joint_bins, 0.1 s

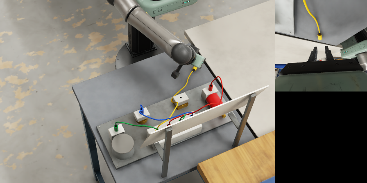R joints 56 71 78 84 148 -87 78, 540 -49 70, -32 52 -79, -85 -53 0, 26. Torso joints 474. Camera 1527 -732 1566, -52 22 -83, 40 92 0

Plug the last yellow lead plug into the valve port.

128 130 128 128 127 128 129 59 129
